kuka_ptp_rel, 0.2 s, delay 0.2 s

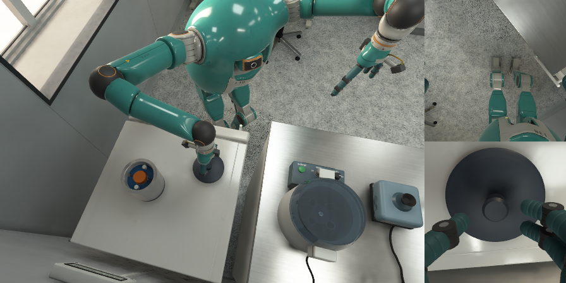R joints -45 119 61 116 -75 73 87, 395 -358 67, 0 1 -100, -67 74 1, 48, tips 0 -34 145, 12 32 147, -12 32 146. L joints 123 57 -59 88 -71 114 -24, 482 135 292, 0 0 -100, 0 -100 0, 126, tips 0 75 145, 12 -74 147, -12 -74 147. Torso joints 421. Base. Camera 682 -484 878, -39 21 -90, 52 85 -3

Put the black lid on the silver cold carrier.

R: PTP_REL {A1 -0.64, A2 0.02, A3 -0.92, A4 0.63, A5 -1.33, A6 -1.79, A7 1.03}
R: GRIP(37.4)
R: SET_thumb({thumb_x 0.0, thumb_y 2.5, thumb_z 0.0})
R: SET_index({index_x 0.0, index_y -1.8, index_z 0.0})
R: SET_middle({middle_x 0.0, middle_y -1.7, middle_z 0.0})
